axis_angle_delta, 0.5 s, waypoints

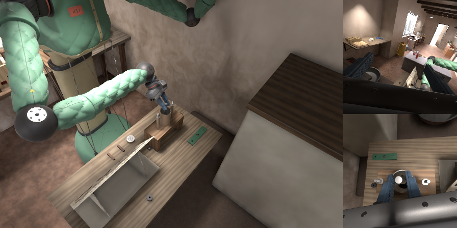R 661 17 268, 57 10 -82, 17 -99 0, 25. L 703 409 855, 41 -91 -7, -91 -42 0, 110. Camera 1096 -593 1084, -35 54 -76, 79 60 6

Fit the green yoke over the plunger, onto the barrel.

right position: -0.9 0.0 2.2; rotation: -0.11 -0.01 0.99 0.8
left position: -0.1 0.0 0.0; rotation: 0.57 -0.82 0.01 0.1
